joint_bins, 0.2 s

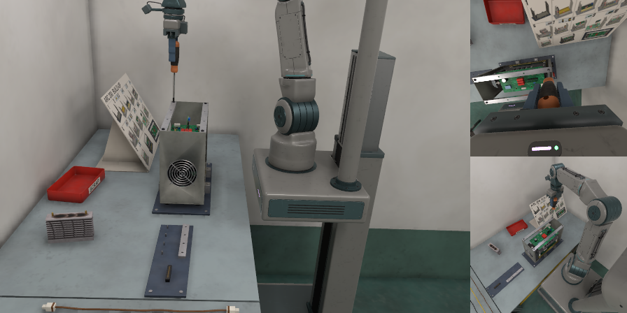R joints 67 9 48 93 -7 80 -15, 453 -185 403, 1 0 -100, -6 -100 0, 33. Torso joints 504. Base. Camera 320 1250 639, -6 -92 -38, -100 4 6

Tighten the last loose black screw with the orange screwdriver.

125 127 124 128 129 128 150 53 128 128 128 128
